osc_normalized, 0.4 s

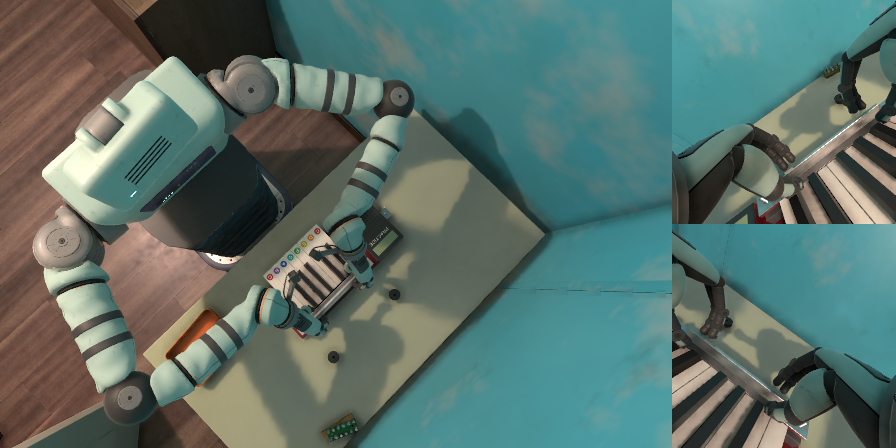R 532 -6 70, 0 24 -97, 100 0 0, 19, tips 12 23 105, 20 55 106, 6 55 106. L 532 121 69, 0 -25 -97, -100 1 0, 18, tips 13 -23 105, 20 -53 105, 5 -54 105. Base. Camera 499 69 1208, -8 10 -99, 71 71 1

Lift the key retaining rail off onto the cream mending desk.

[-0.002, 0.003, -0.023, 0.000, 0.000, 0.000, 0.68, 0.001, 0.008, 0.000, 0.000, -0.003, 0.000, 0.000, -0.001, 0.000, -0.001, 0.003, -0.027, 0.000, 0.000, 0.000, 0.70, 0.003, -0.008, 0.000, 0.001, 0.005, 0.001, 0.000, 0.006, 0.001, 0.000, 0.000, 0.000]
